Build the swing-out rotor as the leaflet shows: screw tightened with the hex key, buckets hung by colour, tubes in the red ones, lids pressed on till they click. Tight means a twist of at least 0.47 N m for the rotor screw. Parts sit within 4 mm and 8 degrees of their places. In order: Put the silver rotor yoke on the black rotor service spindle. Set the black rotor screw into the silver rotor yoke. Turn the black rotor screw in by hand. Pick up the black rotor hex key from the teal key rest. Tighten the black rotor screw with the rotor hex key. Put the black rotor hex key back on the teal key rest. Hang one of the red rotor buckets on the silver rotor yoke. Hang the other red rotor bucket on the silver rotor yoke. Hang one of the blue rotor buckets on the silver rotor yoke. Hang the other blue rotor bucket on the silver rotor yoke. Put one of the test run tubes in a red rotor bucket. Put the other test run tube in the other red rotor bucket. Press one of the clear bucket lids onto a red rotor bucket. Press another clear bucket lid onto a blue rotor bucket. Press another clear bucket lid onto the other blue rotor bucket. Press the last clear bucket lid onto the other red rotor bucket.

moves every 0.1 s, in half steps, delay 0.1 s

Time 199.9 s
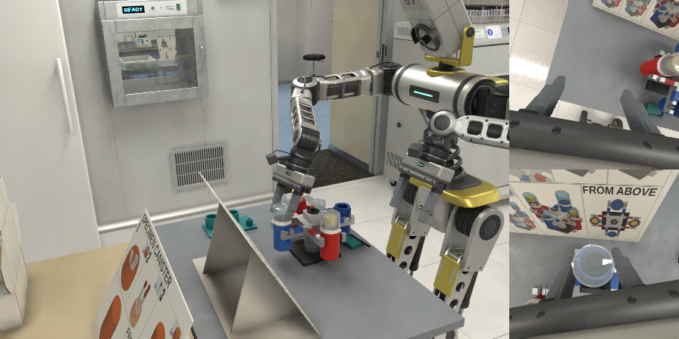C521 R512646532466590475440499580050e536579616 L582626489462591482456499590080e661576456

R500502500
R500498500
hold
hold
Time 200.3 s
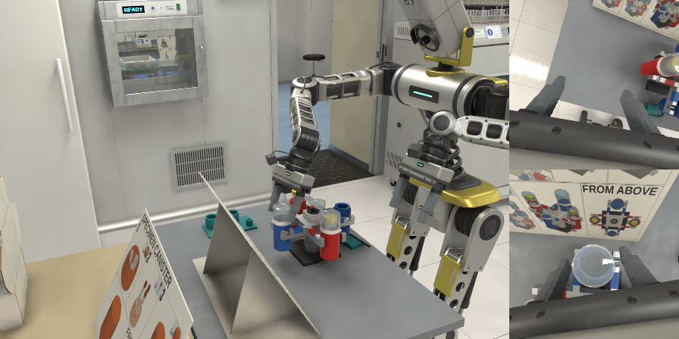C521 R512646532466591475440499580070e536579616 L582625489462591482456499590080e661576456

hold
R500498500
R500490500
R500480500
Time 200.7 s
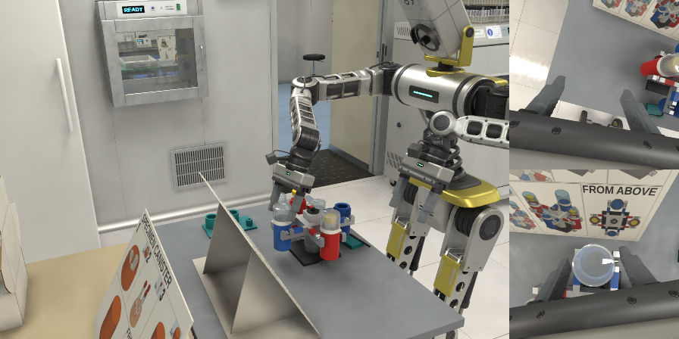C521 R512645532466591476440499580070e536579616 L582625489462591482456499590080e661576456

R502464504
R506454510500500500503
R515458527500498500500
R522468547500496500500
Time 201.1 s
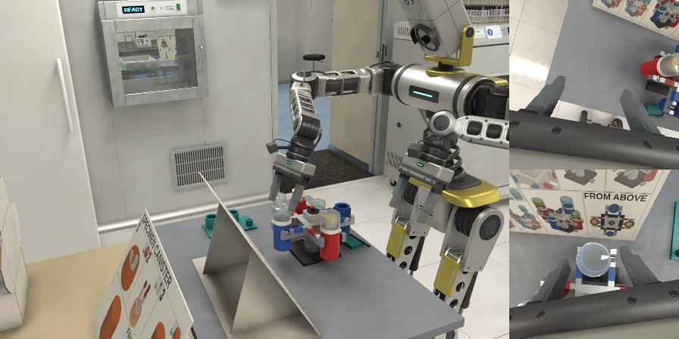C521 R513637535466591475439499580073e535574620 L582626489462591482456499590080e661576456

R533482570502494498500e493476570
R540494586502492498500
R544500592502490498500
R545502594502490496500
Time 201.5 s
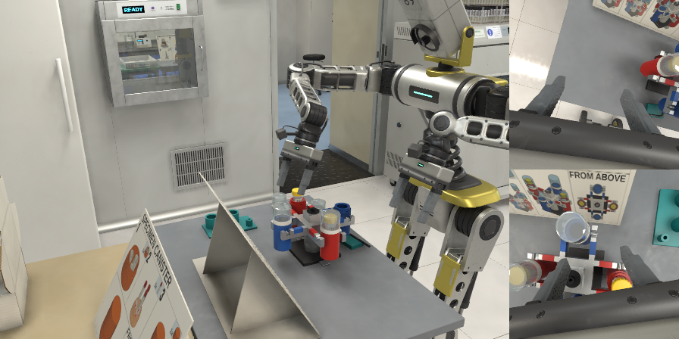C521 R522634553468591474435499576073e534571638 L582626489462591482456499590080e661576456

R545506594502490496500
R546512592502490498500
R542524588502490498500e524504581
R540540584504492496500 Le500504500
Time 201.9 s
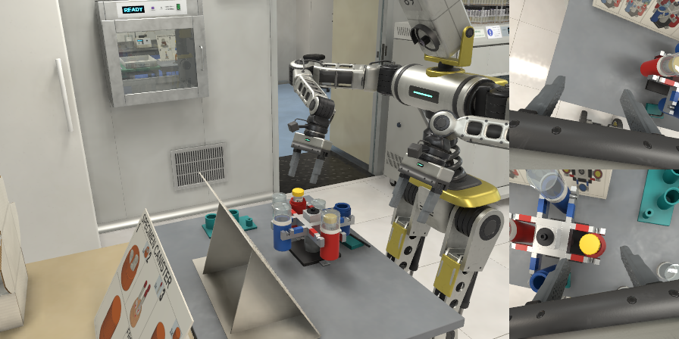C521 R532636573472592472429499571073e539571658 L582625489462591482456499590080e661575456

R538556578502492496500
R536566574502490498500
R535566572502490498500e537522564
R535568570502492498500e539522558
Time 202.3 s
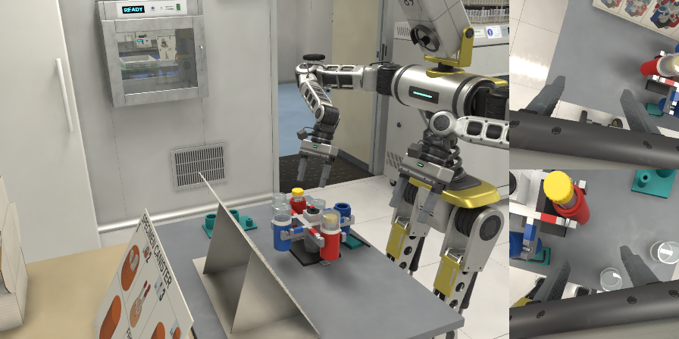C521 R540650590475593472425500566073e547577674 L582625489462591482456499590080e661576456

R529562559502492498500e536520548
R524556547502494498500e528518535
R513540529500496500500e517510521
R505524514500498500500e508506508
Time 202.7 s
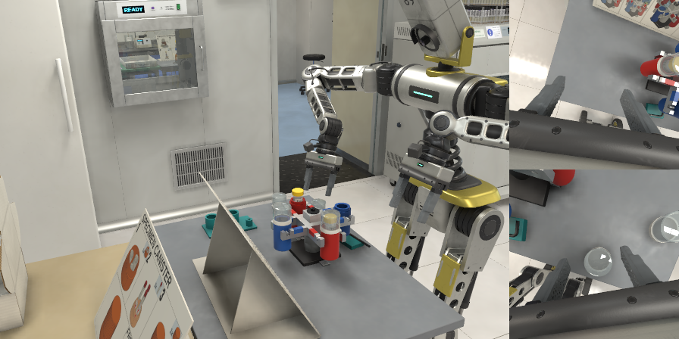C521 R546662600477593471421500562073e553581681 L582626489462591482456499590080e661577456

R502510506
hold
hold
hold
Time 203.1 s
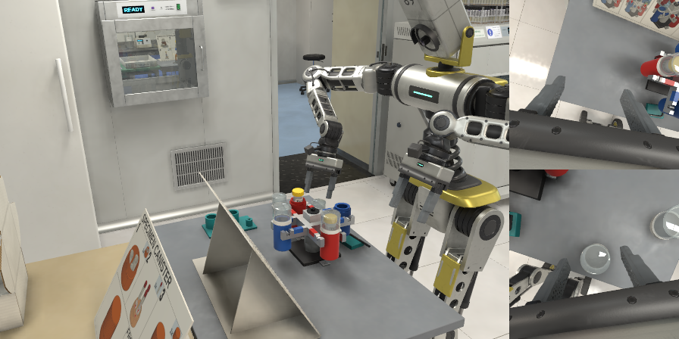C521 R546663601477593472421500562073e553582682 L582625489462591482456499590080e661576456

R500508498
R502520498
R502536500
R500544500
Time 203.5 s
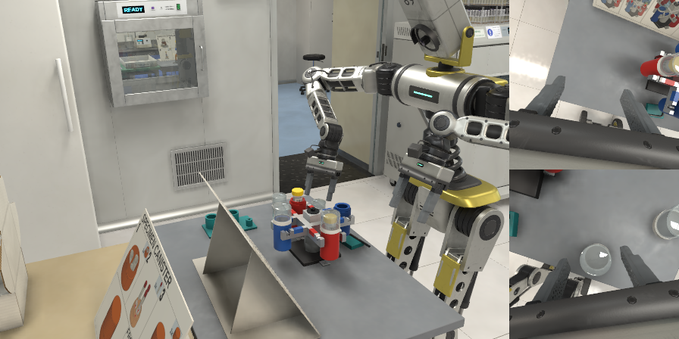C521 R546667601477593472421500562073e552584680 L582626489462591482456499590080e661576456

R500544498
R500540500
R500528500
R500514500
